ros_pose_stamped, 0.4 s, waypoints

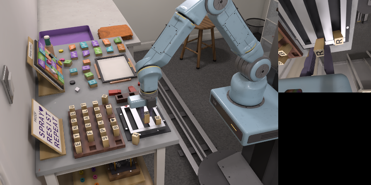R 546 88 63, 0 0 -100, -100 -3 0, 20. Base. Camera 779 939 794, -18 -79 -58, -97 25 -3
pose: {position: {x: 0.5462, y: 0.0879, z: 0.0633}, orientation: {x: -0.716, y: 0.698, z: -0.001, w: 0.001}}
gripper: {position: 0.0203}
base: {forward: 0.0000, left: 0.0000, turn_left: 0.000}

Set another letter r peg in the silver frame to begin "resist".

pose: {position: {x: 0.5459, y: 0.0897, z: 0.0328}, orientation: {x: -0.717, y: 0.698, z: -0.002, w: 0.002}}
gripper: {position: 0.0000}
base: {forward: 0.0000, left: -0.0001, turn_left: 0.000}
